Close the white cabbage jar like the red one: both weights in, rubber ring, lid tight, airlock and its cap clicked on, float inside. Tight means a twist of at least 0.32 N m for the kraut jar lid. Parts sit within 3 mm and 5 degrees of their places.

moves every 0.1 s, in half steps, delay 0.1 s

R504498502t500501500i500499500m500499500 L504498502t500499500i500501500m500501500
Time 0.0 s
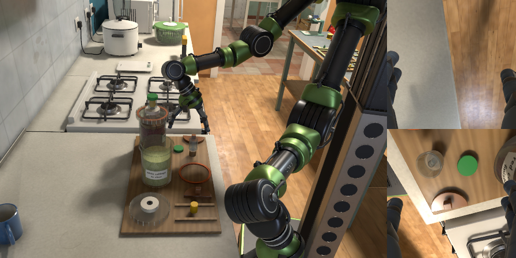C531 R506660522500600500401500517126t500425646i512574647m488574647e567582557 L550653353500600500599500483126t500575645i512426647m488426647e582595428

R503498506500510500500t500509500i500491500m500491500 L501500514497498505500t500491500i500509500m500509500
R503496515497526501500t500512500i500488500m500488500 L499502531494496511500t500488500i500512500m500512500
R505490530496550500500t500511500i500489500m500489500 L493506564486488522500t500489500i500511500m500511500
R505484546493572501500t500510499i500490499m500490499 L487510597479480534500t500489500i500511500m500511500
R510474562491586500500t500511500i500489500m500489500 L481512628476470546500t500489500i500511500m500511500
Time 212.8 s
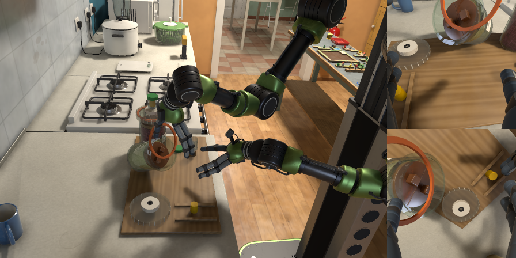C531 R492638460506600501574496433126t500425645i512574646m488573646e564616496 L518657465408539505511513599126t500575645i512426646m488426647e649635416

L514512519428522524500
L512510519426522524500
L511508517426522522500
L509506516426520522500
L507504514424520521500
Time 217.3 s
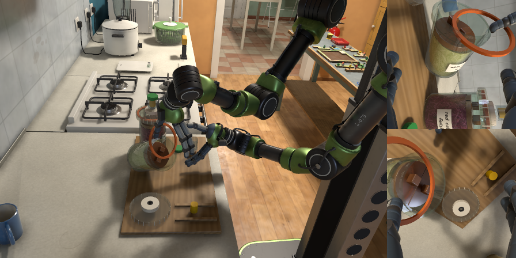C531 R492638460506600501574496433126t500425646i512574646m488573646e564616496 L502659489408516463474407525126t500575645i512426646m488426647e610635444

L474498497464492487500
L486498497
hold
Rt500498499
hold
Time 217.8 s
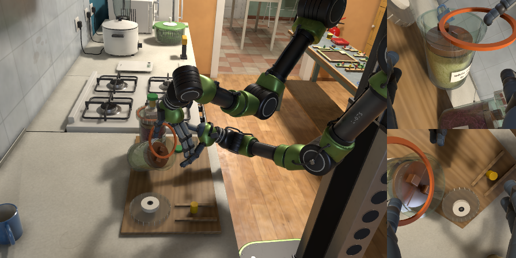C531 R492638460506600501574496433126t500424645i512574646m488573646e564616496 L497659488412513454464419546126t500575645i512426646m488426647e606634447

hold
L491502496t500497501i500503501m500502501
L482504490502500498500t500493503i500506502m500505502
Rt500499499 L470506486502498498500t500497501i500503501m500502501
L467508483503498496500t500493502i500505502m500505502
L465508483t500490502i500508502m500508502
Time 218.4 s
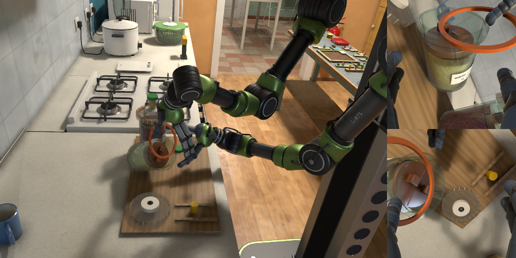C531 R492638460506600501574496433126t500425645i512574646m488573646e564616496 L494659487412514454464418545124t500571647i512430648m488429648e605633447

Rt500498500 L463508482502498498500t500490503i500508502m500508502
L463508480t500507498i500495498m500496498
L463508480
L463506480t500510496
L463506480
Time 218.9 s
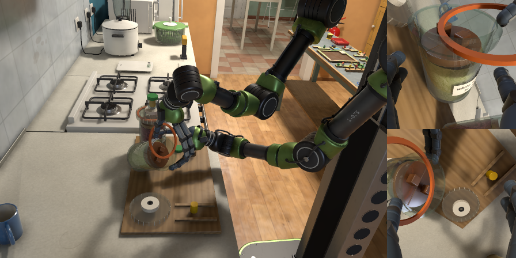C531 R492638460506600501574496433126t500425646i512574646m488573646e564616496 L487661483413515453462418544121t500569647i512431648m488431648e600631448

L465506481t500501499
L465504481
L469504481
L471504482
L476502487
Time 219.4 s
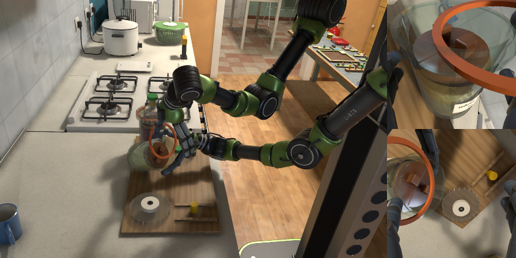C531 R492638460506600501574496433126t500425646i512574646m488573646e564616496 L480663479413515453462418544126t500573645i512428647m488428647e595630449

L480502490
L485502493
L487502493
hold
hold
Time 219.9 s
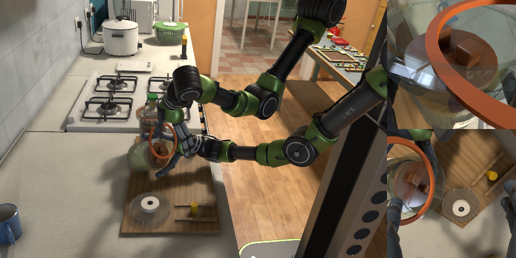C531 R492638460506600501574496433126t500425646i512574646m488573646e564616496 L475663477413515453462418544126t500573645i512428647m488428647e592628450

Rt500498498
hold
hold
Lt500495500i500505500m500504500
hold
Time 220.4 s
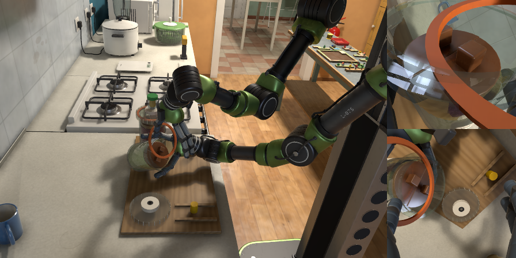C531 R492638460506600501574496433126t500425645i512574646m488573646e564616496 L475664476413515453462418544126t500573645i512428647m488429647e591628450

Rt500499500 Lt500495500m500504500
Lt500495500i500504500m500503500
Lt500495500i500504500m500503500
Rt500499500 Lt500495500i500504500m500503500
Lt500495500i500504500m500503500
Lt500501500i500504500m500503499
Li500504500m500503499
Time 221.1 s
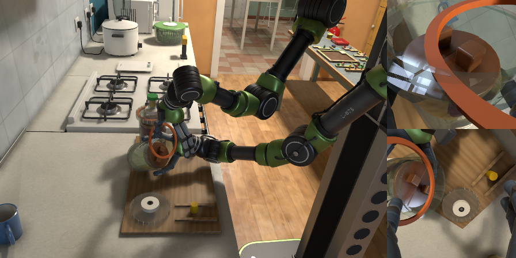C531 R492638460506600502574497433126t500425645i512574646m488573646e564616496 L475664476413515453462418543108t500562646i512438647m488437647e591628450

Lt500502500i500504500m500503500
Li500504500m500505500
Li500504500m500505500
Li500504500
Li500504500m500499500
Lt500488502i500508501m500508501
Lt500474502i500517501m500519501
Lt500464500i500526500m500527500
Lt500467500m500527500
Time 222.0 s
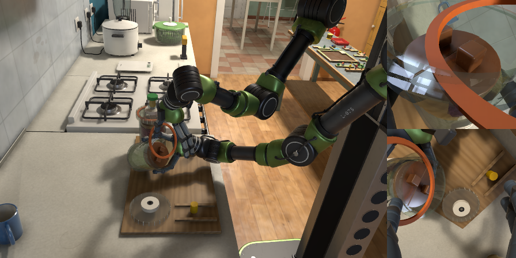C531 R492638460506600502574497433126t500425646i512574646m488573646e564616496 L475664476413515453462418544100t500561646i512445647m488443647e591628450

Rt500498499 Lt500467499i500529499m500529499
hold
Rt500497499
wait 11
R504496499
R509492496
R512488492
R514486491
R514484491t500501500
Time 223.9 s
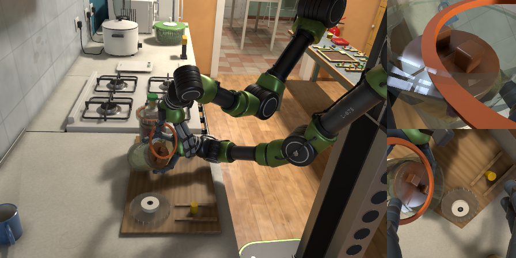C531 R493638460506600501574496433126t500424645i512574646m488573646e565616496 L475664476413515453462418543098t500559646i512445647m488443647e591628450

R514484491t500502500
R514484491 L500498502
R515484489t500502500
R517484489
R517484489
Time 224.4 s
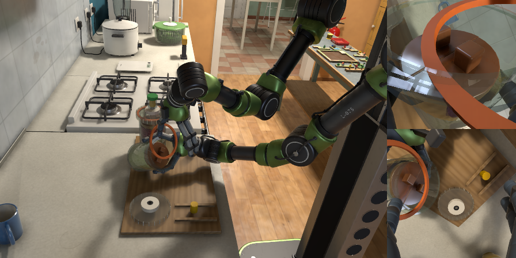C531 R495635458506600501574496433126t500425645i512574646m488573646e565616495 L475664476413515453463418543098t500559646i512445647m488443647e591628450

R516484491
R514486493
R509490496
hold
hold
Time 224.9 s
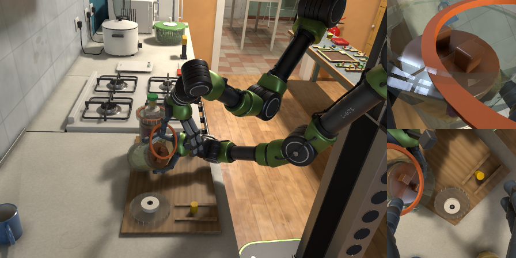C531 R498632456506600501574496433126t500426645i512574646m488573646e566615493 L475664476413515453462418543098t500559646i512445647m488443647e591628450

R502498500
hold
R502498500
R502498502
R493490515499502504500
R481482531498506510500
R469474551497510516500
R460466565496512520500
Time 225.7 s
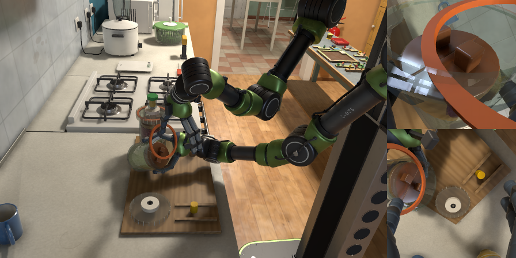C531 R497631457505600501573497432126t500426645i512574646m488573646e565615494 L475664476413515453462418543098t500559646i512445647m488443647e591628450

R454462574498512522500
R452460578498512522500
R452460578497512524500
R450460578495512524500
R452458578495512524500
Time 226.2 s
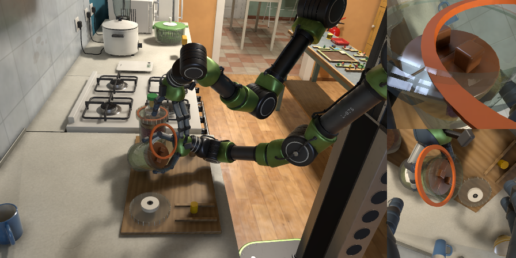C531 R488624470491600499568505426126t500426645i512574646m488573646e563617500 L475664476413515453462418543098t500559646i512445647m488443647e591628450

R451458580495512524500
R451458580497512526500
R452460578497510526500
R452460576497510526500
R452460578495510525500
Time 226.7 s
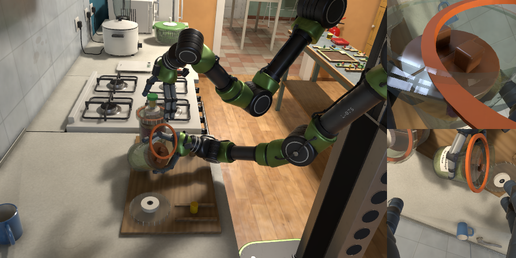C531 R477616486474597497560513421126t500426645i512574646m488573646e561618506 L475664476413515453462418543098t500559646i512445647m488443647e591628450

R452460578495510525500
R452460578495508525500
R452460576495508525500
R452460576494508527500
R452460578494508527500
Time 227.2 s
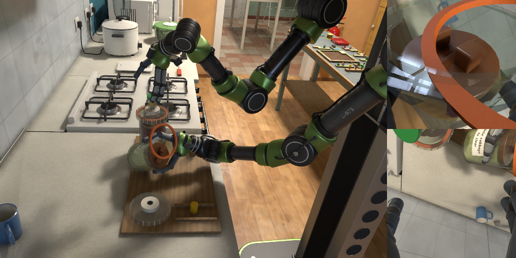C531 R467608501458591495552520417126t500426645i512574646m488573646e559619513 L475664476413515453462418543098t500559646i512445647m488443647e591628450

R452460576494506527500
R458464567495506524500
R467470552498504520500
R479482532
R491490516
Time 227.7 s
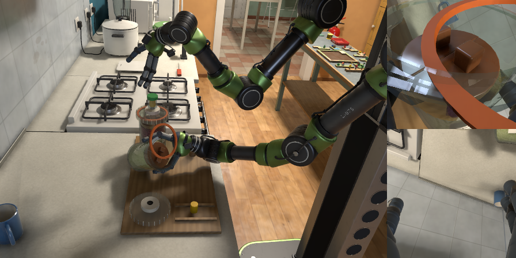C531 R457601515444582495545525414126t500426645i512574646m488573646e557619519 L475664476413515453462418543098t500559646i512445647m488443647e591628450

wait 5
R502498498
hold
hold
L502494500496500497500
L502488500495500495500
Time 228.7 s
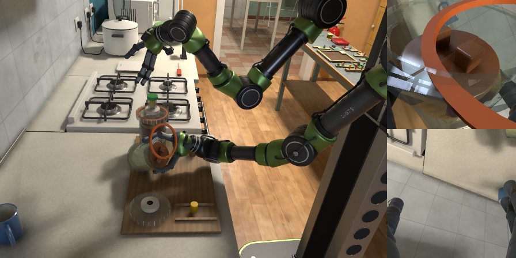C531 R456600517441581495544526414126t500426645i512574646m488573646e557619520 L475664476413515453462418543098t500559646i512445647m488443647e591628450

R502498498 L502482498493500493500
R502498498 L503476496491500492500
L505472495488500489500
L507470493485500485500
L509470494483498482500t500470499i500531498m500532499
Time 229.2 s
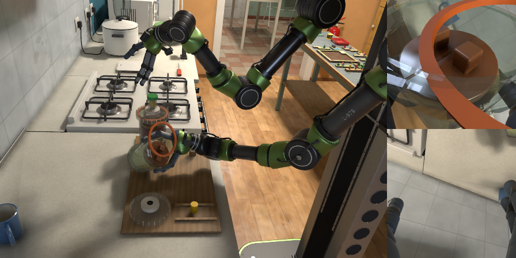C531 R455600517441581495544526414126t500426645i512574646m488573646e557619520 L475662476414518452457423547097t500557646i512443647m488442646e594630448

L509472494483498482500
L509476494483500482500
L509476496483500482500
L509480494484500480500
L509482494484500480500
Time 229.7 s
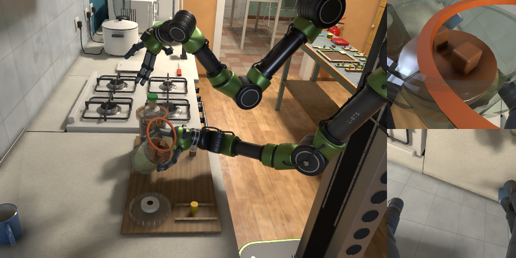C531 R455600517441581495544526414126t500426645i512574646m488573646e557619520 L476659475417524449447436556097t500556646i512443646m488441646e599632445

L509488494484500480500
L509490494484500480500
L509492494484500480500
L509492494484498480500
L509492494483498482500
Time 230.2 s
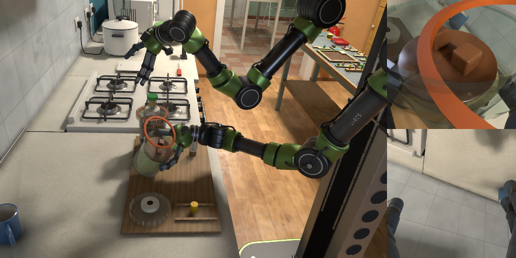C531 R455600517441581495544526414126t500426645i512574646m488573646e557619520 L477658473421529446439451562097t500556646i512443646m488441646e601633443

L509492496483498482500
hold
hold
hold
hold
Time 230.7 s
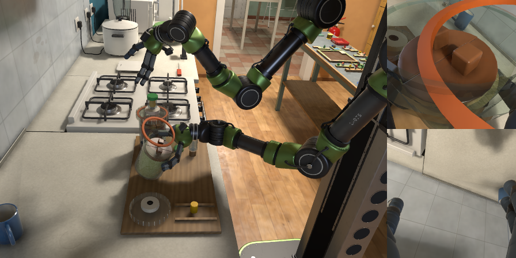C531 R455600517441581495544526414126t500426645i512574646m488573646e557619520 L478659473425532442434462565097t500557646i512443646m488441646e601633443

hold
L504492499500500500500
hold
R504496499 L504494499
R504490499
R504482499e496486499 Le496488501
R504472499e496476499 Le493476503
R506462499e498464500 Le491462504
R506456499e500456500 Le489452506
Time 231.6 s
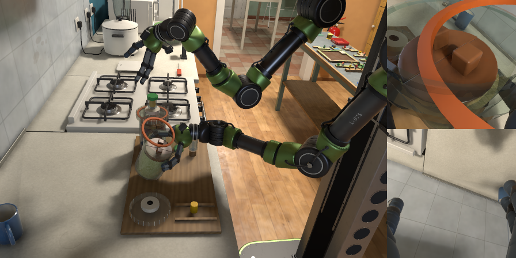C531 R455598517441581495544526414126t500426645i512574646m488573646e556618520 L478659472425532442434463565097t500557646i512443646m488441646e601632443

R506450499e500450500 Le486446507
R504446499e500446500 Le483440511
R504444499e498444500 Le483436511
R504442499e498444500 Le481436512
R504444499e498444500 Le479436514
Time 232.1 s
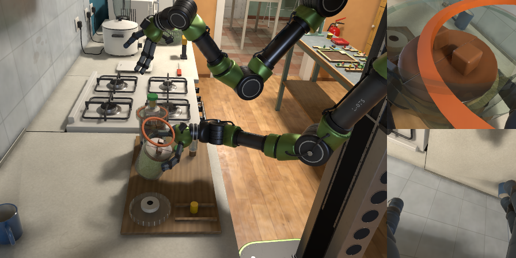C531 R455589517441581495544526414126t500426645i512574646m488573646e556608520 L478659472425532442434463565097t500557646i512443646m488441646e599622445

R504448499e498448500 Le479438514
R504454499e498454500 Le479444514
R504460499e498462500 Le481452512
R505468497e498470500 L504490501e481462512
R505478497 Le486474509
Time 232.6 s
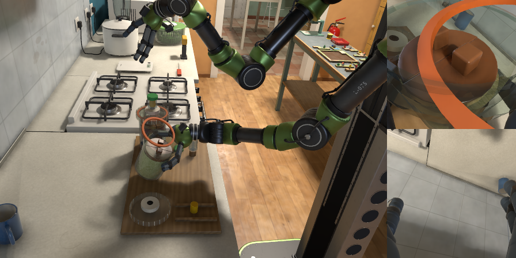C531 R455579517441581495544526414126t500426645i512574646m488573646e556599520 L478659472425531442434463565097t500557646i512443646m488441646e595610447

hold
hold
hold
hold
L507492497495500493500
L507496495490500488500
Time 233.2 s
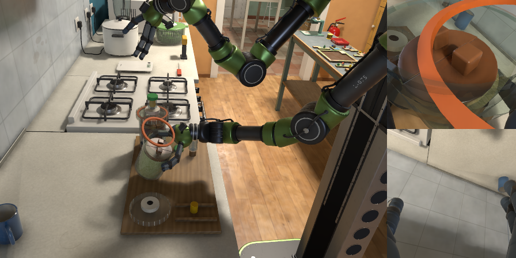C531 R455577517441581495544526414126t500426645i512574646m488573646e556596520 L478659473425532442434463565097t500557646i512443646m488441646e594607448

R506496499 L509498494485500483500
L509498494484500480500
L509498494482500480500
L509500496482500478500
L509504496482500478500
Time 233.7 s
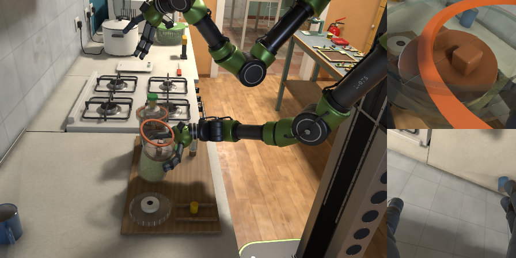C531 R455577517441581495544526414126t500426645i512574646m488573646e557596520 L479660471429534439431477568097t500557645i512444646m488442646e595607448

R504496499 L509504496482500478500
L507506495482500480500
L507506495484500480500
L507502495
hold
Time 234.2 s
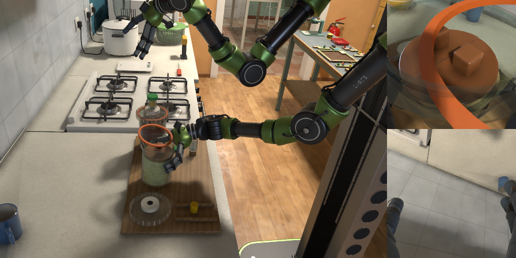C531 R455577517441581495544526414126t500426645i512574646m488573646e556596520 L480662470434536434428496570097t500558645i512444646m488442647e593607448

hold
hold
L504492501500500500500
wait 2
L504494501
L504498501
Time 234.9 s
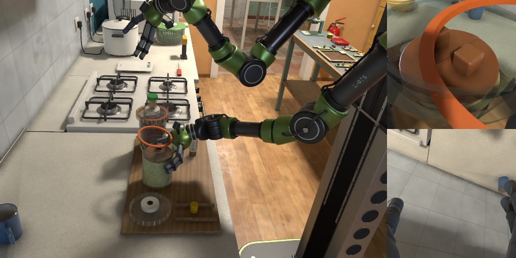C531 R455577517441581495544526414126t500426645i512574646m488573646e556596520 L480663470435537433428500570097t500558645i512444646m488443647e593607449

L504500501
L504502499
L504502499
L504502499
hold
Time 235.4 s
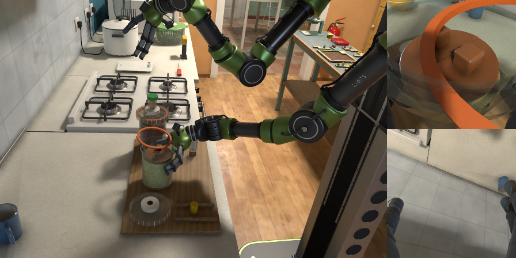C531 R455577517441581495544526414126t500426645i512574646m488573646e556596520 L480664470435536433428500570097t500558645i512444646m488443647e593606449

hold
L506498501500498500500
hold
hold
hold
L507502497t500477501i500523500m500523500
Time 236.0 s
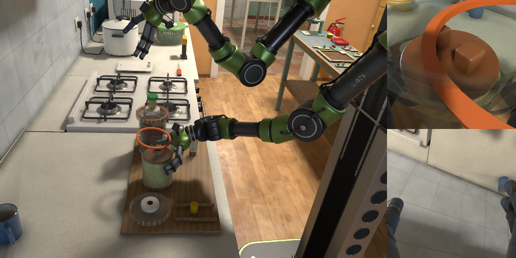C531 R455577517441581495544526414126t500426645i512574646m488573646e556596520 L480665470436536433428501569097t500558645i512445646m488443646e591606450

Lt500492501i500508501m500508501
L505500497t500501500i500499500m500499500
Lt500502500i500498500m500498500
Lt500502500i500497500m500497500
Lt500503500i500496500m500496500
Lt500510500i500487500m500489500
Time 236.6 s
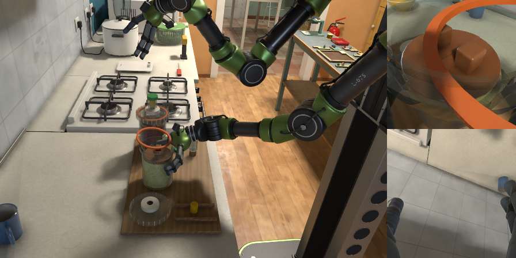C531 R456577517441581495544526414126t500426645i512574646m488573646e556596520 L480665470436536433428501569104t500562645i512443647m488441646e591605450

Lt500512500i500487500m500489500
Lt500507501i500491500
hold
hold
Lt500499500
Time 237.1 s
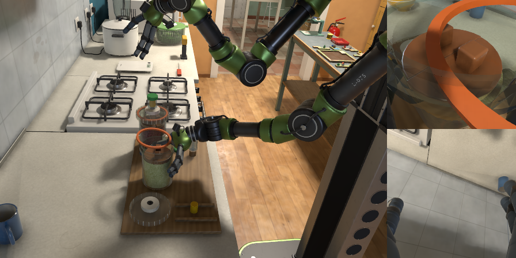C531 R456577517441581495544526414126t500426645i512574646m488573646e556596520 L480665470436536433428500569126t500573645i512429647m488429646e591606450

hold
hold
hold
hold
hold
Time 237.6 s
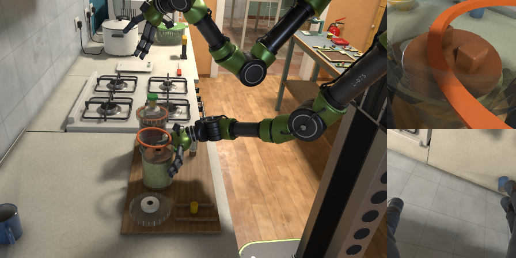C531 R455577517441581495544526414126t500426645i512574646m488573646e556596520 L480665470436536433428500569126t500572645i512429647m488429646e591606450

hold
L504496501
L509494506
L516490513
L521488518
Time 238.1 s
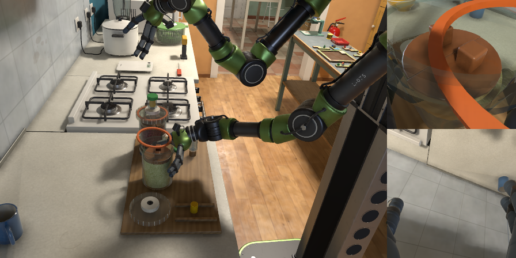C531 R455577517441581495544526414126t500426645i512574646m488573646e556596520 L480665470436536433428500569126t500572645i512429647m488429646e592606450

L524484521
L526486524
L526484524
L526486524
L526484524
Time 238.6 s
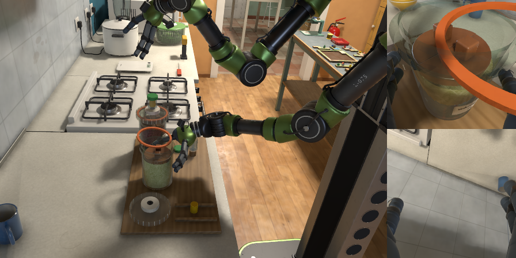C531 R456577517441581495544526414126t500426645i512574646m488573646e556596520 L484662474436536433428500569126t500572645i512429647m488429646e595607450

L526486522
L523486519
L518490514
hold
hold
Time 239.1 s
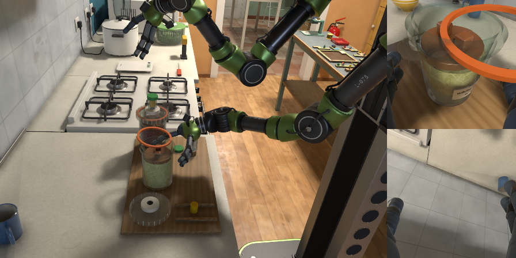C531 R455577517441581495544526414126t500426645i512574646m488573646e556596520 L488660479436536433428500569126t500572645i512429647m488429646e597607450

hold
hold
hold
hold
hold
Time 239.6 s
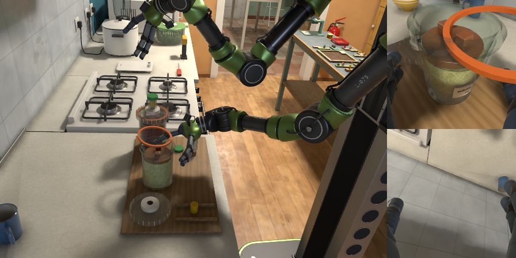C531 R455577517441581495544526414126t500426645i512574646m488573646e556596520 L489660479436536433428500569126t500572645i512429647m488429646e598608450

L501498496
hold
hold
L502498498
hold
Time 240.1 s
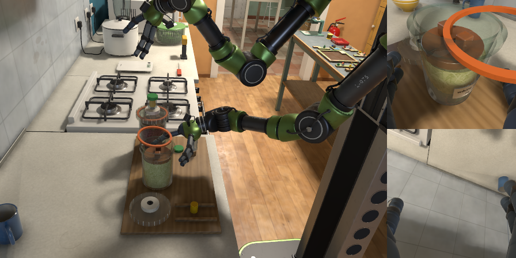C531 R455577517441581495544526414126t500426645i512574646m488573646e556596520 L489660479436536433428500569126t500572645i512429647m488429646e598608450

hold
hold
hold
hold
hold
